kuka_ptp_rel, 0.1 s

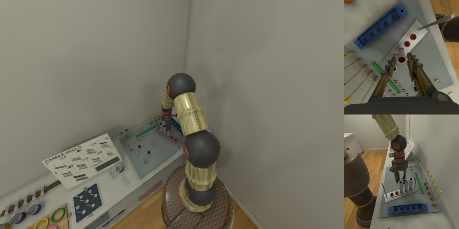R joints 20 21 37 92 0 30 -80, 539 -187 175, 0 0 -100, -87 50 0, 36. Torso joints 426. Base. Camera 42 142 1054, 52 -39 -76, -60 -80 0

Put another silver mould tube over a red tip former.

PTP_REL {A1 -0.73, A2 -0.20, A3 -0.39, A4 -0.18, A5 -0.01, A6 0.79, A7 0.74}
